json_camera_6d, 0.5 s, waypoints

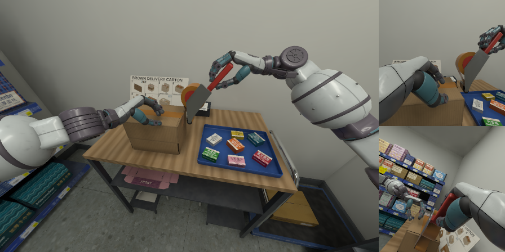R 106 -174 492, -73 53 43, -66 -70 -28, 16, tips 22 39 153, 29 76 154, 6 75 155. L -132 -40 539, 65 34 68, -1 90 -43, 31, tips 21 -32 154, 30 -85 155, 6 -82 154. Base. Camera 534, 0 -79 -62
{"right": {"position": [0.106, -0.174, 0.492], "rotation": [-0.156, 0.488, -0.859, -0.662, -0.697, -0.275], "gripper": 0.016, "thumb": [0.022, 0.039, 0.153], "index": [0.029, 0.076, 0.154], "middle": [0.006, 0.075, 0.155]}, "left": {"position": [-0.132, -0.040, 0.539], "rotation": [0.762, -0.273, -0.588, -0.011, 0.902, -0.432], "gripper": 0.031, "thumb": [0.021, -0.032, 0.154], "index": [0.030, -0.085, 0.155], "middle": [0.006, -0.082, 0.154]}, "base": [0.000, 0.000, 0.000]}

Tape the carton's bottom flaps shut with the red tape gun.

{"right": {"position": [0.145, -0.225, 0.466], "rotation": [-0.244, 0.465, -0.851, -0.663, -0.721, -0.204], "gripper": 0.001, "thumb": [0.025, 0.067, 0.143], "index": [0.029, 0.063, 0.149], "middle": [0.006, 0.064, 0.149]}, "left": {"position": [-0.224, -0.072, 0.579], "rotation": [0.728, -0.322, -0.606, -0.033, 0.866, -0.499], "gripper": 0.037, "thumb": [0.021, -0.029, 0.154], "index": [0.030, -0.087, 0.155], "middle": [0.006, -0.087, 0.154]}, "base": [0.000, 0.000, 0.000]}
